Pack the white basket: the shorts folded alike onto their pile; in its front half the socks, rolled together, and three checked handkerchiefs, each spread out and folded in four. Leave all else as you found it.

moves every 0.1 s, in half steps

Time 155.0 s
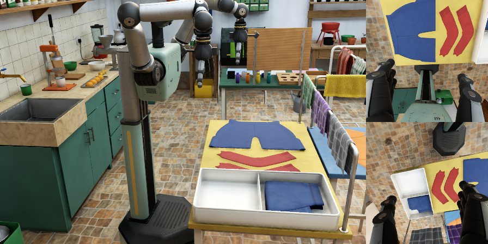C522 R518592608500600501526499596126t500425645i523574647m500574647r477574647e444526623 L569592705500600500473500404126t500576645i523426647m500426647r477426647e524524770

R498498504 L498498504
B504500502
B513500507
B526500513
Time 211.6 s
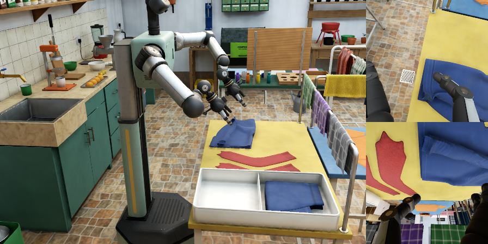C522 R556675695557582494502506600099t500477645i523603628m500595634r477604628e505630625 L588680779557582494498494400107t500522644i523397629m500397628r477398630e536587851

R498504504489472512500m500506496e460556514 L490502490491472515500
R498506504489472512500m500506496e465550518 L491502492493472513500
R499506506489474512500e471544521 L492502491491472515500
R500508503490474510500m500503498e473540521 L494504489490474513500
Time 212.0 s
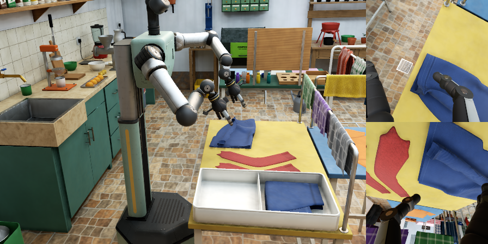C522 R556677696550587498480513597108t500477645i523603628m500602629r477604628e497641628 L586681777548588500521488403107t500522644i523397629m500397628r477398630e542587845

R500510503490474510500t500501500m500501499e475538523 L491506489490474513500
R498510504489474512500e476536524 L491506489491472515500
R498510501488474510500e477534526 L491506489491472515500
R498512501489474512500t500501499m500503497e478532528 L492508491492474512500
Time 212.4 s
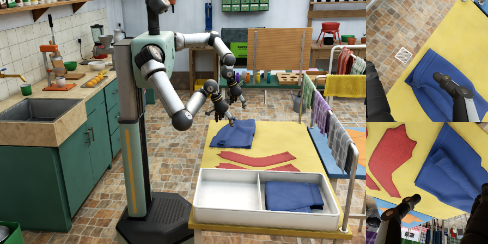C522 R556679697542591500460519590105t500478645i523603628m500601631r477604628e492648633 L584683775538592502542485410107t500522644i523397629m500397628r477398630e545588840

R498514501489474512500e478532530 L493508488490474513500
R498514501489474512500m500504496e481530531 L493508488490474513500
R498516501489474512500e481528531 L491510489490472513500
R500516503490474510500e482526532 L493510488491472515500
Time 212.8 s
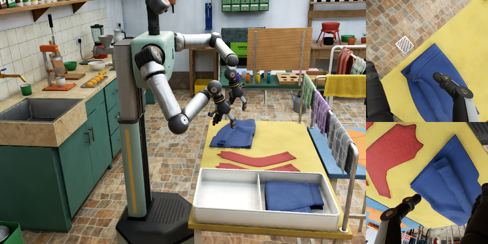C522 R556683697534594500441521578106t500479644i523603628m500602630r477604628e487655639 L583686773528596502561483422107t500522644i523397629m500397628r477398630e546589837

R498516501490472510500e483526534 L494510489491474515500
R500516500489474512500e485522532 L494510489490474513500
R498516501489476512500e488520533 L493512488490474513500
R498518501489474512500e486520534 L493512488492472512500
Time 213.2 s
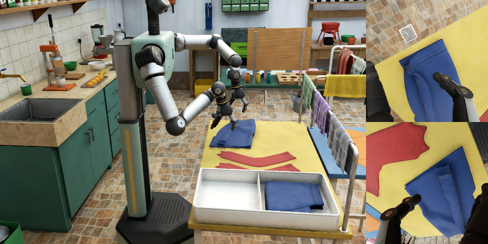C522 R556687697525597498425521562105t500479644i523603628m500602630r477604628e484660646 L582688770517598499577486438107t500522644i523397629m500397628r477398630e547591835

R497520500493472511500e480522536 L493514488494472512500
R496520498495472509500e476524540 L493516488497472512500
R495526497496472508500e471524541 L493522488500472513500
R495530497498472510500e471522544 L493526485502470512500
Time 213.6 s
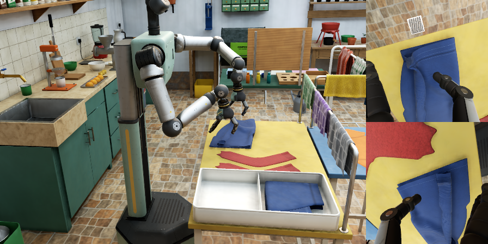C522 R556692697518598498412517543105t500479644i523603628m500602630r477604628e478665654 L580693768508600500590493457107t500522644i523397629m500397628r477398630e549595831

R495532497498472510500e472520545 L493528485502470512500
R495534497496472508500e471518544 L494530487500472513500
R493534495496470508500e469518551 L494532487500472513500
R493532495496474508500e469516553 L493530488502474512500
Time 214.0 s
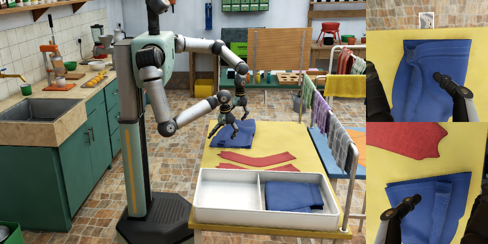C522 R555700696511599499403511522105t500479644i523603628m500602630r477604628e471669664 L579700764498600501597502478107t500522644i523397629m500397628r477398630e551600824

R495522497498484504500e479510538 L495518491501484507500
R497506500
L499498498
R497498500500500500500
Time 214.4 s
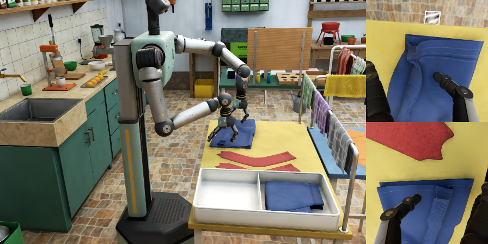C522 R554703696509600499402509515105t500479644i523603628m500602630r477604628e468670668 L579702763494600501599506485107t500522644i523397629m500397628r477398630e551602822

hold
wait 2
R500498500
L500498500
hold
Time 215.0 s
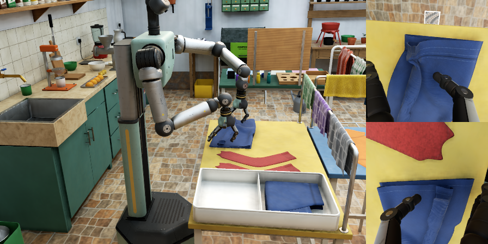C522 R554703696509600499402509515105t500479644i523603628m500602630r477604628e468670668 L579702763495600501599506485107t500522644i523397629m500397628r477398629e551602822

hold
hold
R499510498 L496510501
R499522498 L496518501502498499500
R497520500e491502515 L494516502
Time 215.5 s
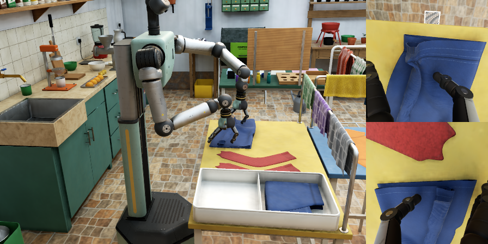C522 R555705696509600499402509515105t500479644i523603628m500602630r477604628e468670669 L579704763495600501599505485107t500522644i523397629m500397628r477398629e551603822

R497510500e493502513 L491510502
R493504501498500501500e495502509 L488504502
R488500502e492502506 L487500500r500498498
R486498501e488502504 L486498498
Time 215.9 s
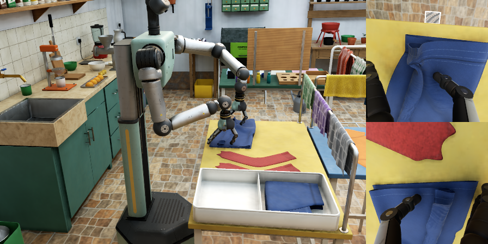C522 R554707696508600498401508515105t500479644i523603628m500602630r477604628e465671671 L577706764495600501599505485107t500522644i523397629m500397628r477398629e551604822

R483498501e485502504 L484498500
R478498502e481502502 L482498499
R475498504e478502502 L480498501
R471500505e475504504 L476498502
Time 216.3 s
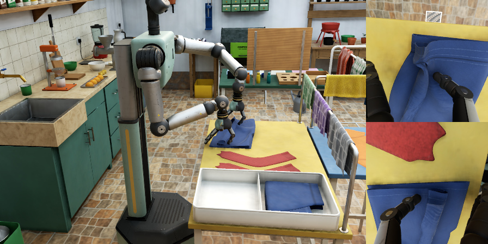C522 R550707696508600498401508515105t500479644i523603628m500602630r477604628e461671671 L574706764495600501599505486107t500522644i523397629m500397628r477398629e550604824

R468500505e471504505 L474498500
R467498506e469502507 L473498498
R467498506 L472498500
R477500503 L480498501
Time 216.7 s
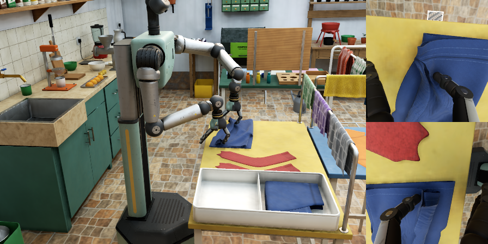C522 R543707698508600498401508515106t500479644i523603628m500602630r477604628e454672672 L568706764495600501599505486107t500522644i523397629m500397628r477398630e549604826

hold
hold
R500498500
hold
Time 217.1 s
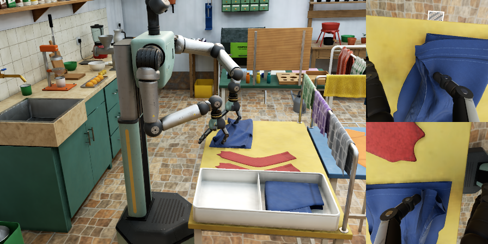C522 R542707698508600498401508515106t500479644i523603628m500602630r477604628e454672671 L567706764495600501599505486107t500522644i523397629m500397628r477398630e549604826

hold
hold
hold
hold
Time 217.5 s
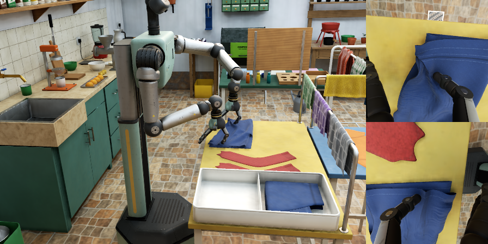C522 R542707698508600498401508515106t500479644i523603628m500602630r477604628e454672671 L567706764495600501599505485107t500522644i523397629m500397628r477398629e549604826

R505500496 L504498499
R511498494 L509498498
R513498494 L510500497
R512500496 L510500497
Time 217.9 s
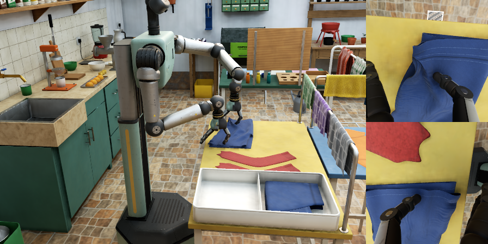C522 R544707697508600498401508515106t500479644i523603628m500602630r477604628e455672672 L570706763495600501599505485107t500522644i523397629m500397628r477398629e550604825

R512500496e510502515 L509498498
R513498494e508502519 L509498498
R512498496 L509498498
R512498496 L510498497
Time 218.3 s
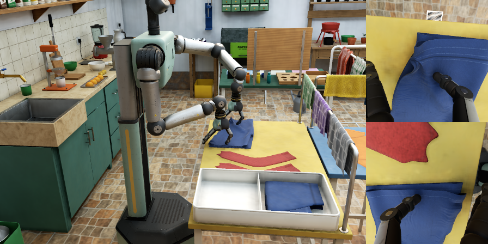C522 R547707696508600498401508515106t500479644i523603628m500602630r477604628e457672675 L572706763495600501599505486107t500522644i523397629m500397628r477398629e550604824

R512498493 L510498497
R512498493 L509498498
L504498499
hold
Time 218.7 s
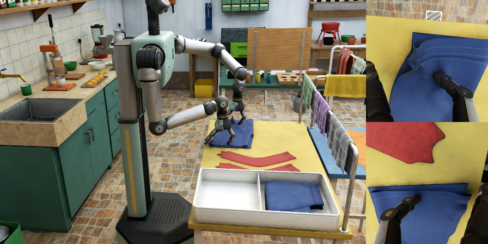C522 R550707695508600498401508515106t500479644i523603628m500602629r477604628e460672676 L574706763495600501599505485107t500521644i523397629m500397628r477397629e550604823

hold
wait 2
R500502500
R502504499
R503502497e503500510
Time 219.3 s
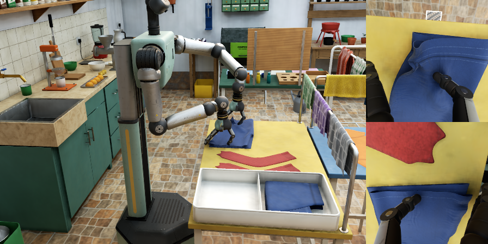C522 R550708695508600498401508515106t500479644i523603628m500602629r477604628e460672676 L574706763495600501599505485107t500521644i523397629m500397628r477397629e550604823

R505500496e504500515
R506500498
R507498497
R508498494m500502498
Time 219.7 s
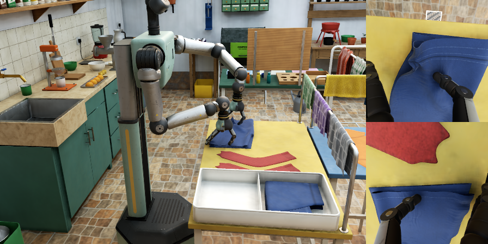C522 R552708695508600498401508515106t500479644i523603628m500602629r477604628e461672678 L574706763495600501599505486107t500522644i523397629m500397628r477397629e550604823

R509500492
R509500492
R509498492
R506498495
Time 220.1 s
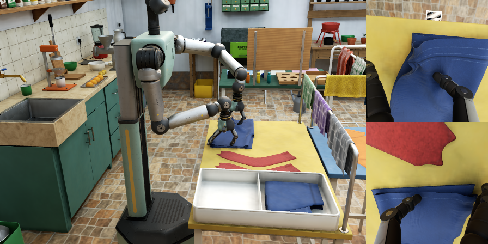C522 R554708693508600498401508515106t500479643i523603628m500602629r477604628e463671678 L574706763495600501599505486107t500522644i523397629m500397628r477397629e550604823

hold
hold
hold
hold
R496466495501508494500
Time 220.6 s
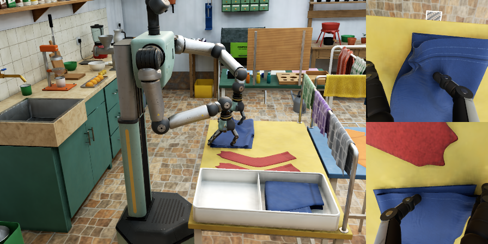C522 R554707693508600498402509516106t500479644i523603628m500602629r477604628e463671678 L574706763495600501599505485107t500522644i523397629m500397628r477397629e550604823

R495434491501516489500
R493430488503522488500
R492442483504528489500
R490450478505530491500
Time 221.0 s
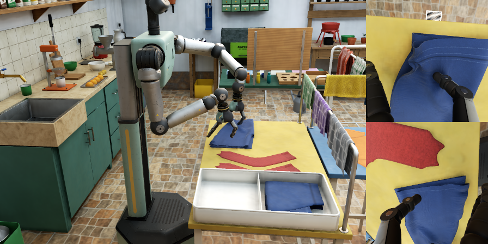C522 R553693690517598498408517534106t500479644i523603628m500602629r477604628e462672676 L574706763495600501599505485107t500522644i523397629m500397628r477397629e550604823

R486454470507530489500
R484458464507532489500
R480462459507532492500
R479464458507532492500e485500481
